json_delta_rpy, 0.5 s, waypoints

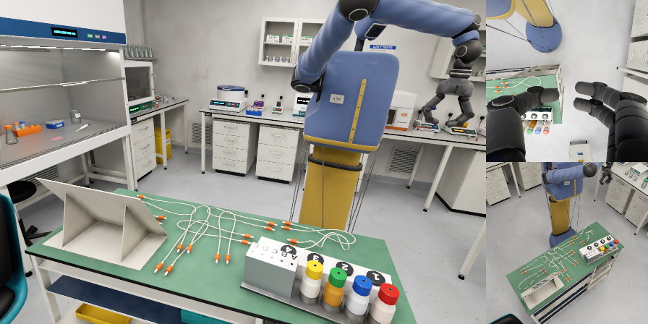R 329 361 510, 0 1 -100, 1 100 1, 24, tips 0 -24 159, 15 22 160, -15 22 160. Base. Camera 1546 7 718, -86 -33 -38, -38 92 6

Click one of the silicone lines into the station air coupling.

{"arm": {"position": {"x": 153.1, "y": -105.9, "z": -75.4}, "rotation": {"roll": 1.7, "pitch": -2.9, "yaw": -5.8}, "grip": 0.16, "thumb": {"thumb_x": 0.0, "thumb_y": 0.1, "thumb_z": 0.0}, "index": {"index_x": 0.0, "index_y": 0.1, "index_z": 0.2}, "middle": {"middle_x": 0.0, "middle_y": 0.1, "middle_z": 0.2}}, "base": {"forward": 0.0, "left": 0.1, "turn_left": 0.0}}
